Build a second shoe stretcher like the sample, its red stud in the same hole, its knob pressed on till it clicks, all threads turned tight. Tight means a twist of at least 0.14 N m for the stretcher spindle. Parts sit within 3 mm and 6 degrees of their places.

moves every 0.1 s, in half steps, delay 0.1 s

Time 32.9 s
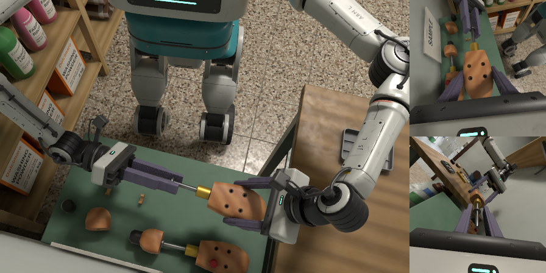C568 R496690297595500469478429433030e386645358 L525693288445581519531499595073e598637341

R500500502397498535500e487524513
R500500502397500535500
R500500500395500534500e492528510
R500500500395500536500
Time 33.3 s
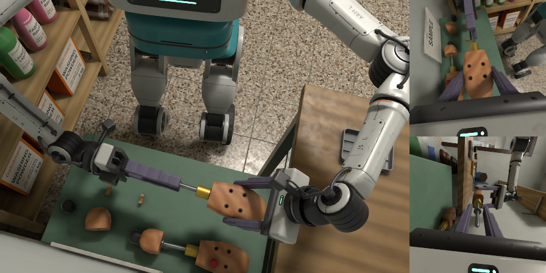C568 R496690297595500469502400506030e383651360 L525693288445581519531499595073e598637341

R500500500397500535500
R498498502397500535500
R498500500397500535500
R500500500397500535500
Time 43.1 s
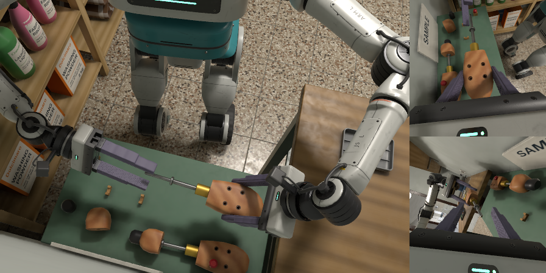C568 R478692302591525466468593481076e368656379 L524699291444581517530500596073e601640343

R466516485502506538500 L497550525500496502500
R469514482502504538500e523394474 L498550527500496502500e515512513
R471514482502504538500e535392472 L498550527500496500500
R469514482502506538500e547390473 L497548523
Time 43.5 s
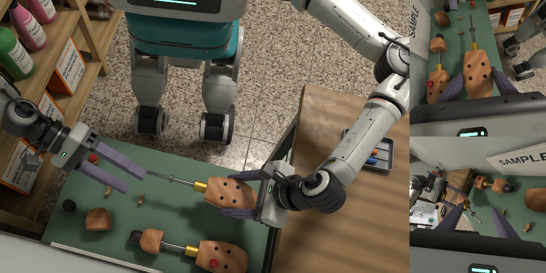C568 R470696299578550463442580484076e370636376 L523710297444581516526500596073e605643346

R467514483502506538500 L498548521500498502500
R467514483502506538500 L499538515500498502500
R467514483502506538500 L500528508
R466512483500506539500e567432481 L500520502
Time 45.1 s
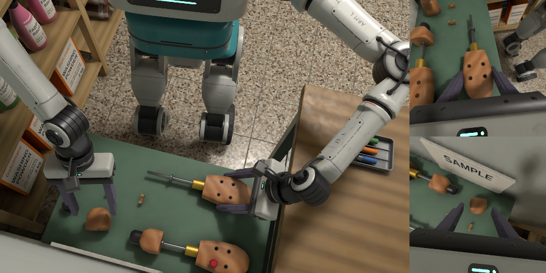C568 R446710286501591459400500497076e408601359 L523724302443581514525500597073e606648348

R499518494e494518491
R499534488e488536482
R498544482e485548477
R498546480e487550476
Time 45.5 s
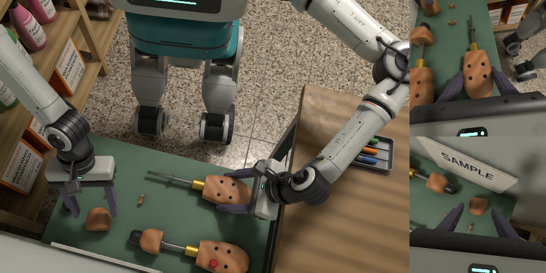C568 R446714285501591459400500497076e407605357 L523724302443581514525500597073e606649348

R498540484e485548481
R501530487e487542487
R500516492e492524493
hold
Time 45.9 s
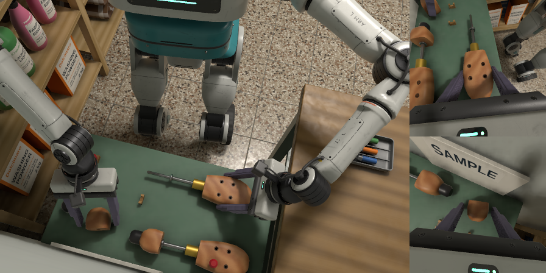C568 R446723282501591459400500497076e404616353 L523724302443581514525500597073e606648348

hold
R500500500500500500460
R500500500500500500460
R500500500500500500460
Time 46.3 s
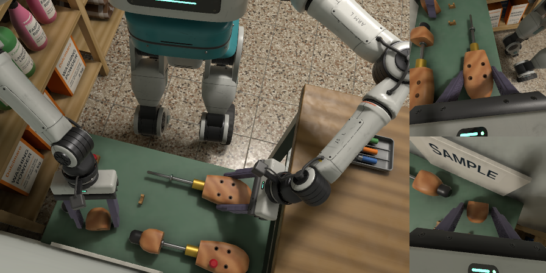C568 R446723281501591459400500497073e404617353 L523724302443581514525500597073e606649348

R500500500500500500460
R500500500500500500490
R500500500500500500490
R500500500500500500490
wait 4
R502480500e487500507
R502460502500498500500e474498514
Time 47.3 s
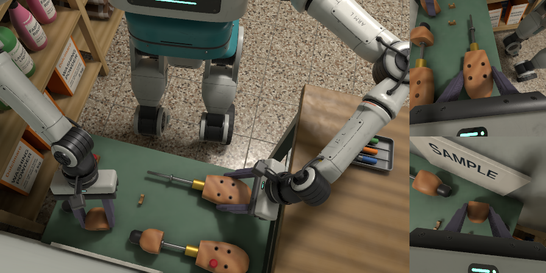C568 R446723281501591459400500497055e404617353 L523724302443581514525500597073e606649348

R509460512500488500500e463502518
R515470523500476500500e459508519
R521484530500468500500e461518517
R523494532500466500500e463522516
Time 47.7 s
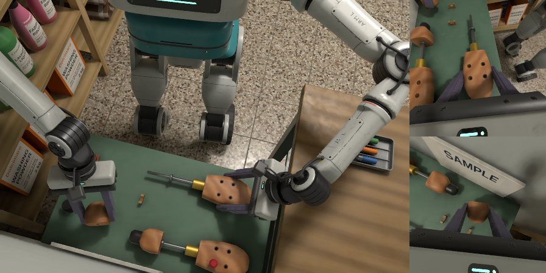C568 R447715284504591459401500488055e397617356 L523724302443581514525500597073e606648348

R524500534500464500500e469518515
R524502534500464500500
R524502534500464500500
R524500534500464500500
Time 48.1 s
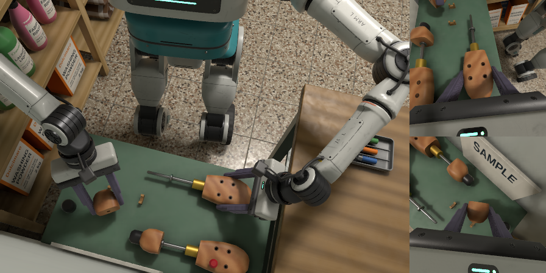C568 R453715291515591462408499462055e390621359 L523724302443581515525500597073e606649348

R524500536500464500500
R522502536500464500500
R522502536500464500500
R524500536500464500500
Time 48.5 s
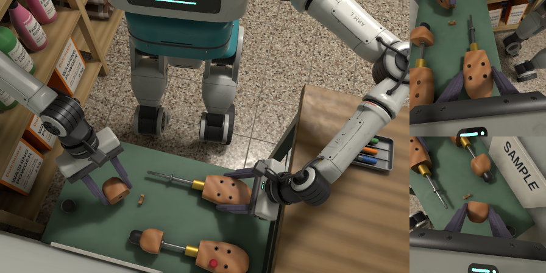C568 R458715299525591467422498438055e386622362 L523724302443581515525500597073e606649348

R524500536500464502500e495502503
R522502536500464502500e495502503
R522502536500464500500e495506503
R522502536500464500500
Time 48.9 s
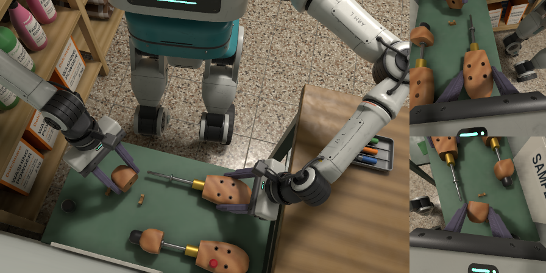C568 R463715307532591474442498419055e384623363 L523724302443581515525500597073e606648348

R520510533500464500500
R516522527500466500500
R508532517500470500500
R503536505500478500500
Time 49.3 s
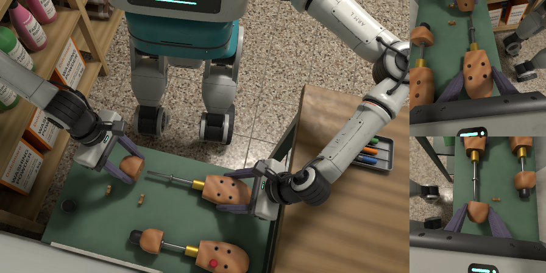C568 R467718314538591484465498406055e383627363 L523724302443581514525500597073e606649348

R500526500500488500500
hold
R500500500
hold
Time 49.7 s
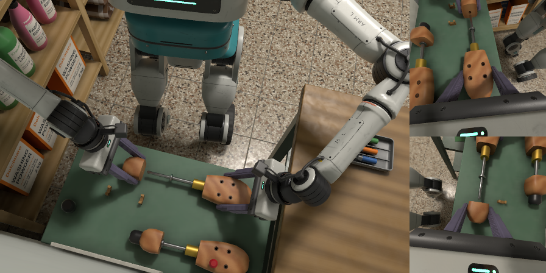C568 R467723315539591488476497403055e383631361 L523724302443581515525500597073e606649348

hold
R510502498
R517502494502498498500
R519502494
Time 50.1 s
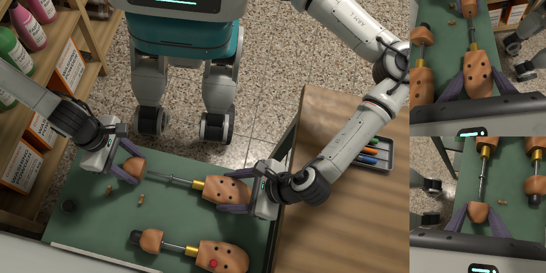C568 R468723315539591488476497403055e384631361 L523724302443581514525500597073e606649348

R515500495
R516500497
R514500497
R507500496
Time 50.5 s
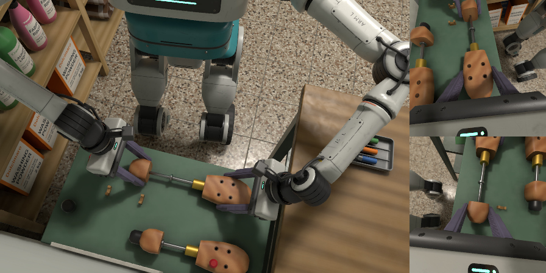C568 R472723314540591489477498403055e387632358 L523724302443581515525500597073e606649348

hold
hold
R514500497
R527500494
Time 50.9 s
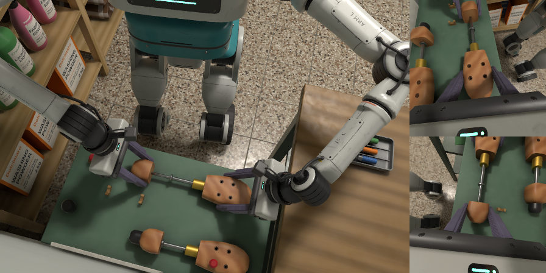C568 R473723314540591489477498403055e387632358 L523724302443581514525500597073e606649348

R535500490
R535500490
R535500490e533492480
R533500491e531492483
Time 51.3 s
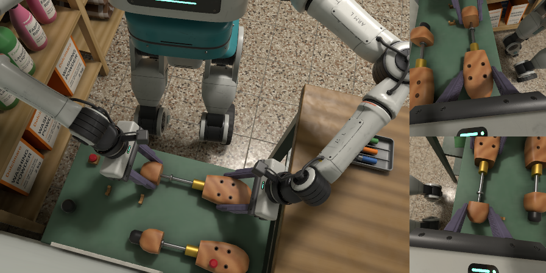C568 R480723312540591489477498403055e393632354 L523724302443581514525500597073e606649348

R525500494e524500487
R516500497
R507500496
hold
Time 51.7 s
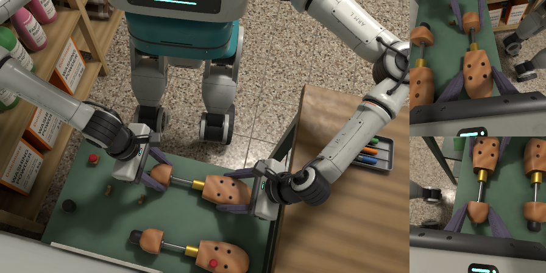C568 R485723311540591489477498403055e398631351 L523724301443581514525500597073e606649348

hold
R504500499500500500518
hold
hold
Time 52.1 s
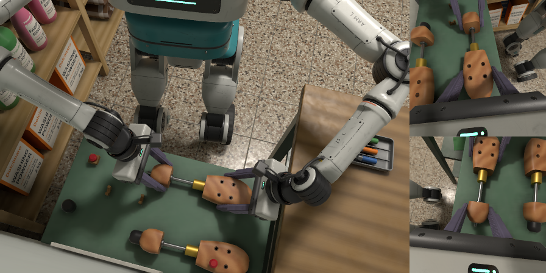C568 R485723311539591489476498403055e398631351 L523724301443581514524500597073e607649348

hold
hold
R498500500
hold
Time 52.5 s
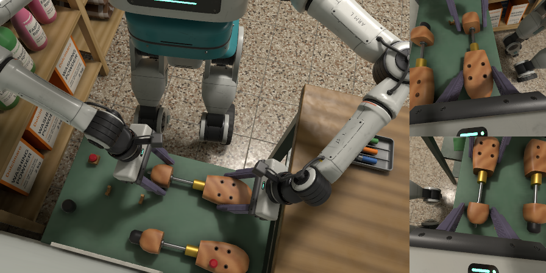C568 R486723311540591489477498403073e399631351 L523724301443581514524500597073e607649348

hold
hold
R492480502
R480460504500500502477
R465452500502500510500
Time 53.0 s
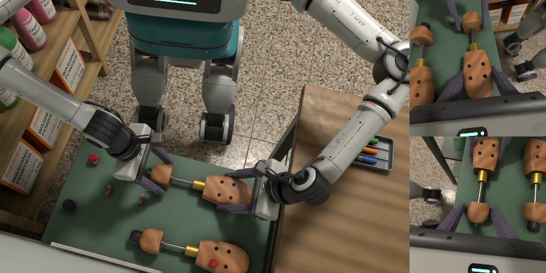C568 R485722311540591489476498403073e398630351 L523724301443581514524500597073e607649348

R451454492504500520500
R447470481506498527500
R445488475507498533500
R447496475508498537500
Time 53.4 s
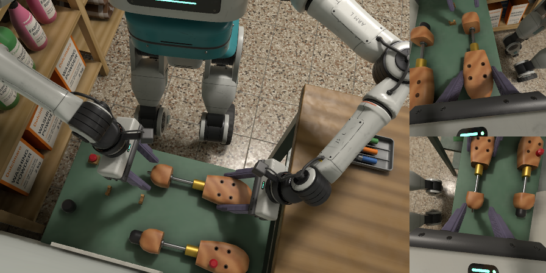C568 R475712309528596491477498403050e397623354 L523724301443581514524500597073e606649348

R447496473508498537500
R447496473508498537500
R445496473508498535500
R447498475508498535500
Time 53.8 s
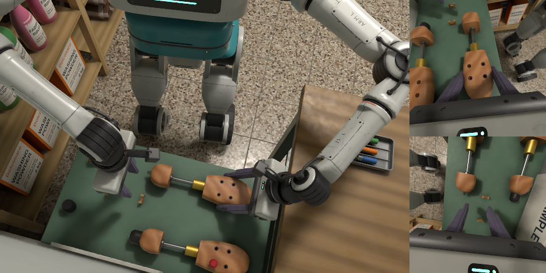C568 R464711303501600498479498402050e408620349 L523724301443581514524500597073e606649348

R445500475508498537500
R447502473508496537500
R447504473508496535500
R447502473506498536500
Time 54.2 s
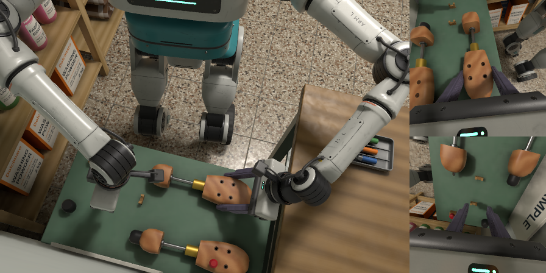C568 R452711297474596504482499402050e420621346 L523724301443581514524500597073e606649348

R449500472506498536500
R454500475507498533500e550540487
R461500480506498527500
R477500489502498516500
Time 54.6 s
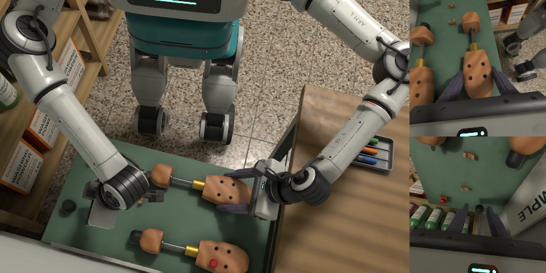C568 R441711292450586509484500401050e432628342 L523724301443581514524500597073e606648348

R493500495
R500500498500500502500
hold
R500502500
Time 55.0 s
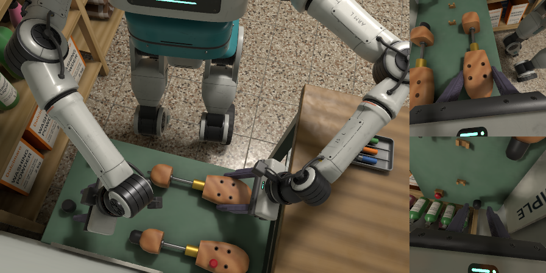C568 R438711290443582509484500401050e435631342 L523724301443581514525500597073e606648348

R498502500
R486512503
R474524504
R464536506e463518500
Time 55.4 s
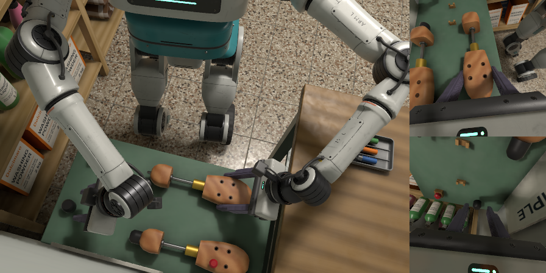C568 R437712290443582509484500401050e434631342 L523724301443581514525500597073e606648348

R459540507e453522502
R463536508
R471528506
R476524503
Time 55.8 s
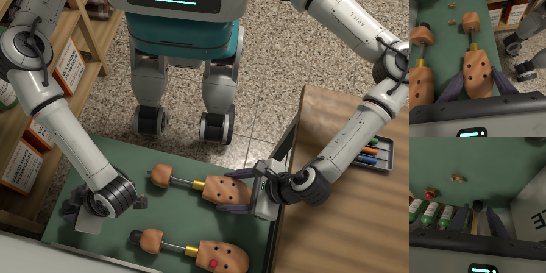C568 R428720292443582509484500401050e426635342 L523724301443581514525500597073e606648348

R478520503e478514503
R486512503
hold
hold
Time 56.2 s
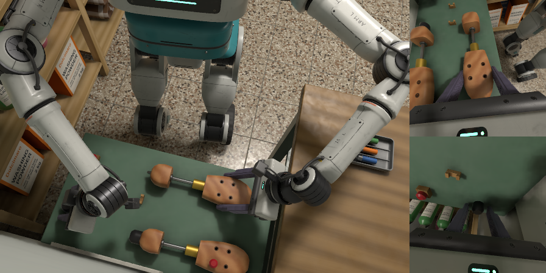C568 R424724293443582509484500401050e422638342 L523724301443581514525500597073e606648348

R502500498500500500460
R502500498500500500460
R500500500500500500460
R500500500500500500464
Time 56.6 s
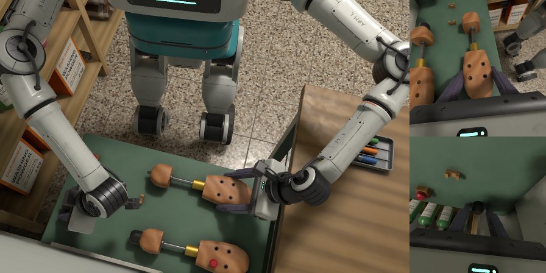C568 R424724292443582509484500401036e423638342 L523724301443581514525500597073e606648348

hold
hold
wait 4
R500480500499500496500
R502458500498500492500
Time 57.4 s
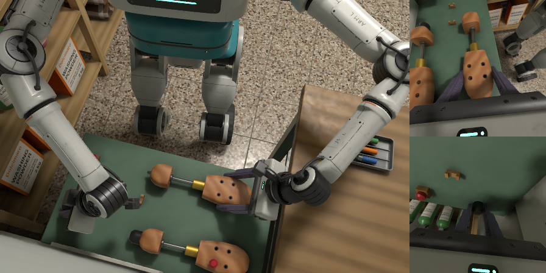C568 R424724292443582509484500401031e423638342 L523724301443581514525500597073e606648348

R506442501497500486500
R511444506496502480500
R521464512494502473500
R535490519495502466500
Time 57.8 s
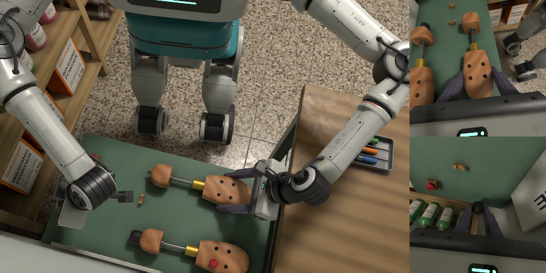C568 R425713293452587507484499401031e415629345 L523724301443581514525500597073e606648348

R542502521494502464500
R542506521494502462500
R539506520494502462500
R540506522494502462500
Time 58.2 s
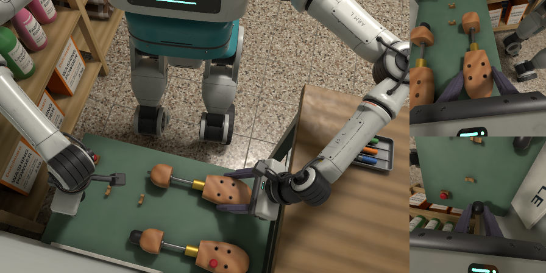C568 R434712297477597503483499402031e402627350 L523724301443581514525500597073e606649348

R542506521492502463500
R542504521492502463500
R542502521494502462500
R542502521494502462500
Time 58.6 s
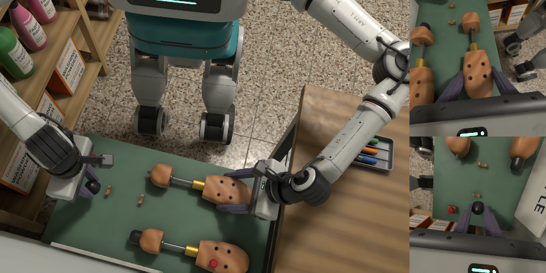C568 R443713302504600497481498402031e389629357 L523724301443581514525500597073e606649348

R542502521492502463500e451524539
R540502522492500463500e454528541
R539498520491500461500e460528540
R540500522494502462500e460536542
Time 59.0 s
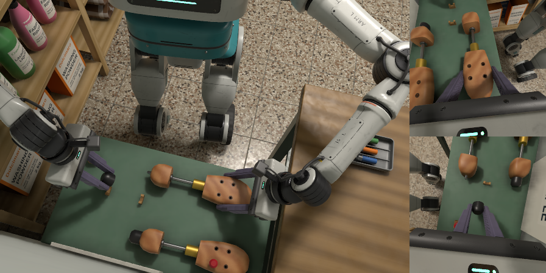C568 R452714307532594491479498402031e378635365 L523724301443581514525500597073e606649348

R540498522494502462500e464540541
R540498522492502463500e470536539
R540500522492500463500
R537504520494500462500
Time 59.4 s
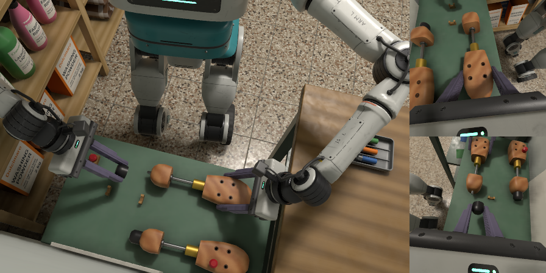C568 R460713312557581485477499403031e370642374 L523724301443581514525500597073e606648348

R531520512495502466500
R526540505494502471500
R516546500495502477500
R510542500497502484500
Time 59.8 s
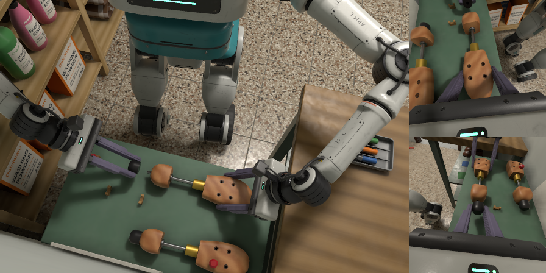C568 R468718315576563482476500403031e367654380 L523724301443581514524500597073e607649348

R506526499
R502510500500500498500
hold
hold
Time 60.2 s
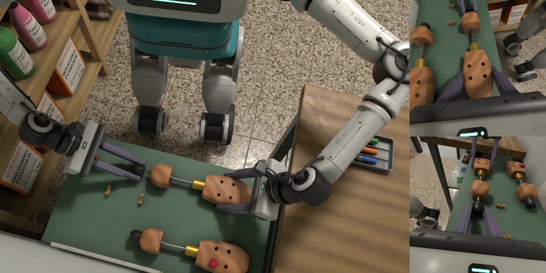C568 R469724315580557480476500403031e368660381 L523724301443581514525500597073e607649348

R508498498
R516498497
R518498496
R516500497
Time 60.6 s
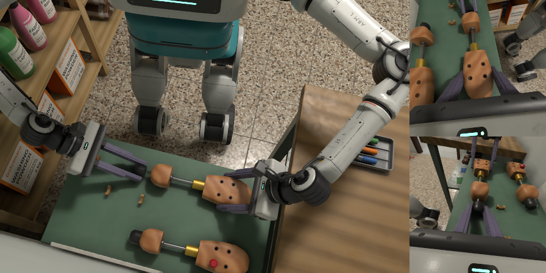C568 R471723314580557480476501403031e369660380 L523724301443581514525500597073e607649348

R514500497
R511500495
hold
R502500500498500500500
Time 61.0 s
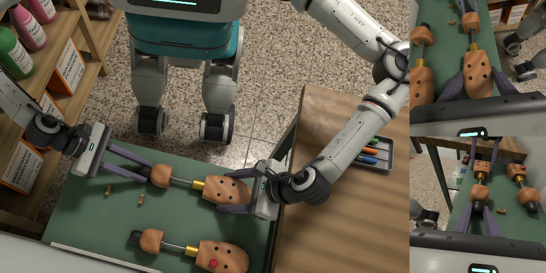C568 R474723314580557480476501403031e370660378 L523724301443581514524500597073e607649348

hold
hold
R506500499 L496502501
R510500498 L492502502
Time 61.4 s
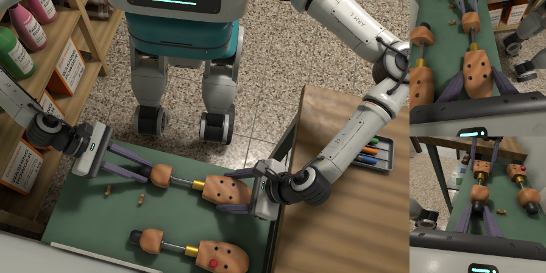C568 R474723314580557480476500403031e370660378 L523724301443581514524500597073e607649348

R514500497 L486502503
R520500496 L483502506
R523500495 L479502507
R527500494 L475502508500500502500
